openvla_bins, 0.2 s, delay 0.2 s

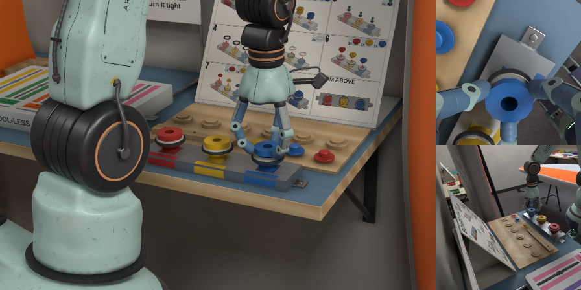R 87 0 1262, 4 91 41, -49 37 -79, 41, tips 0 -28 146, 25 15 146, -25 14 146. Camera 1431, -4 -91 -41

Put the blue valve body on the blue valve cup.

128 128 128 126 81 107 101 128 126 128 130 129 128 127 129 128
